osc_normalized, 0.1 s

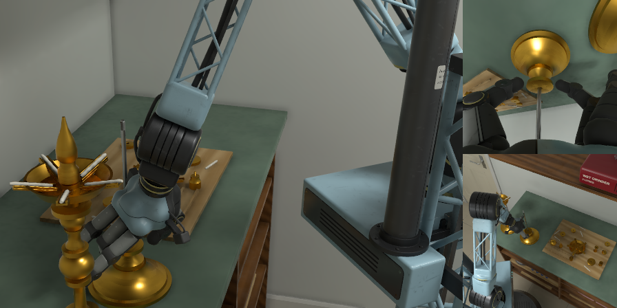R 275 523 95, 40 12 -91, -28 96 0, 59, tips 0 -42 165, 30 124 157, 0 40 168, -30 124 157. Base. Camera -689 796 756, 81 -39 -43, -42 -91 3

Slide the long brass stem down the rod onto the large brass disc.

[-0.052, -0.048, 0.026, -0.028, 0.096, 0.004, 0.22, 0.000, 0.000, 0.000, 0.000, 0.000, 0.000, 0.000, 0.000, 0.000, 0.000, 0.000, 0.000, 0.000, 0.000, 0.000]
